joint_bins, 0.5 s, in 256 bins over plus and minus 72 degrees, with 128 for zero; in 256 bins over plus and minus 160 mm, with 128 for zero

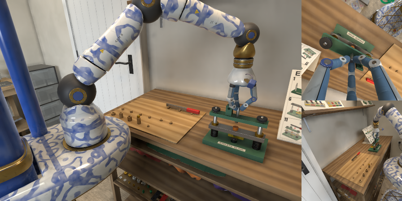R joints 18 41 -24 76 17 65 -145, 526 -299 175, 1 -2 -100, -21 98 -2, 6, tips 0 -13 145, 10 5 144, -8 4 145. Torso joints 534. Base. Camera -104 -559 464, 59 72 -38, 76 -65 -6

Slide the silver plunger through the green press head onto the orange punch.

128 129 129 129 128 125 128 0 128 128 128 128 128 128 128 128 128 128 128 128 128
